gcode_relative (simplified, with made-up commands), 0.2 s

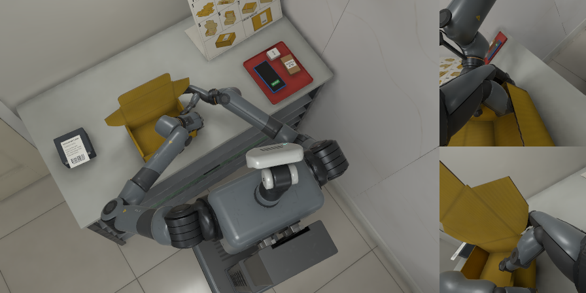R 594 43 88, -11 95 -30, 99 8 -11, 79, tips 16 -1 124, 28 95 124, 6 95 124, -17 95 121. L 488 28 39, 18 1 -98, -11 99 -1, 24, tips 17 -26 124, 25 -67 125, 6 -67 124, -14 -68 121. Base. Camera -86 245 1572, 28 -18 -94, -44 -90 4

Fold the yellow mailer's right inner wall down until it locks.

T1 G91 G1 X6.8 Y-9.2 Z0.0 A-0.5 B3.0 C0.0 S79.6
T2 G91 G1 X1.2 Y-1.9 Z15.3 A0.0 B0.0 C0.0 S24.1
